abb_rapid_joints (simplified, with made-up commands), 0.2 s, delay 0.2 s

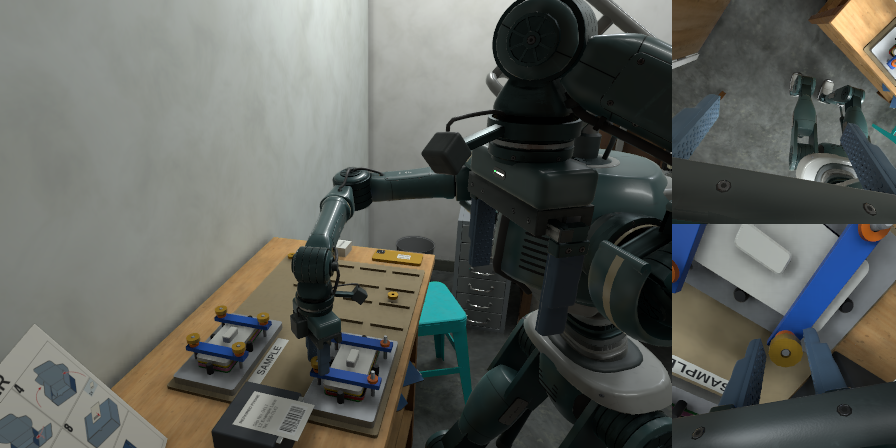R joints 85 22 -95 89 -95 83 50, 475 -59 78, 0 0 -100, -31 95 0, 35. L joints 152 60 -111 104 -52 115 -133, 331 302 435, 0 0 -100, 0 -100 0, 110. Torso joints 401. Base. Camera 549 628 649, -16 -91 -39, -98 18 -3
T_ROB_R: MoveAbsJ [84.6,21.9,-95.4,89.2,-95.2,82.6,49.8], v10, fine, tool0;
T_ROB_R: g_MoveTo 35.4;
T_ROB_L: MoveAbsJ [151.6,59.6,-110.5,103.8,-51.7,114.9,-132.7], v10, fine, tool0;
T_ROB_L: g_MoveTo 110.0;
Set_torso [401.3];
Set_base [0.0,0.0,0.0];

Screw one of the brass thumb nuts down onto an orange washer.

T_ROB_R: MoveAbsJ [85.9,21.6,-97.0,88.9,-93.7,81.7,0.4], v40, fine, tool0;
T_ROB_L: MoveAbsJ [151.7,59.5,-110.5,103.7,-51.6,115.0,-132.7], v10, fine, tool0;
Set_base [-0.1,0.0,0.0];
